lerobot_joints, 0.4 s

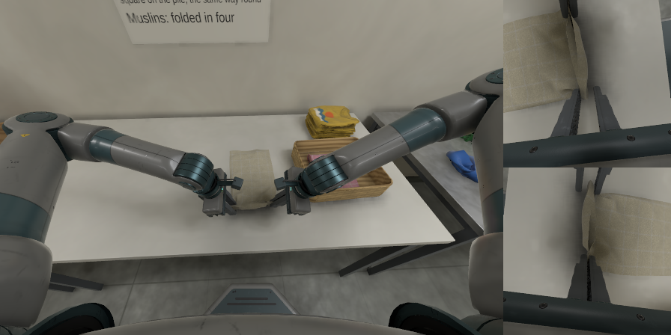R joints 101 36 -125 141 -131 52 28, 437 -80 34, 23 34 -91, 97 -2 23, 2. L joints 85 35 -104 138 61 -71 19, 426 68 24, 16 -24 -96, -99 -4 -15, 25. Torso joints 653. Base. Head 0 49. Camera 133 0 575, 66 0 -75, 0 -100 0
{"right_j1.pos": 100.9, "right_j2.pos": 35.7, "right_j3.pos": -124.5, "right_j4.pos": 141.1, "right_j5.pos": -130.7, "right_j6.pos": 52.0, "right_j7.pos": 27.6, "right_grip.pos": 2, "left_j1.pos": 84.7, "left_j2.pos": 35.1, "left_j3.pos": -103.6, "left_j4.pos": 138.4, "left_j5.pos": 61.5, "left_j6.pos": -71.5, "left_j7.pos": 19.0, "left_grip.pos": 19, "t1.pos": 652.9, "forward.pos": 0.0, "left.pos": 0.0, "turn_left.pos": 0.0, "pan.pos": 0.0, "tilt.pos": 48.7}

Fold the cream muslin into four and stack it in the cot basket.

{"right_j1.pos": 100.9, "right_j2.pos": 35.7, "right_j3.pos": -124.5, "right_j4.pos": 141.1, "right_j5.pos": -130.7, "right_j6.pos": 52.0, "right_j7.pos": 27.6, "right_grip.pos": 4, "left_j1.pos": 85.9, "left_j2.pos": 35.5, "left_j3.pos": -102.6, "left_j4.pos": 134.7, "left_j5.pos": 71.7, "left_j6.pos": -68.6, "left_j7.pos": 13.0, "left_grip.pos": 22, "t1.pos": 652.9, "forward.pos": 0.0, "left.pos": 0.1, "turn_left.pos": 0.0, "pan.pos": 0.0, "tilt.pos": 48.6}
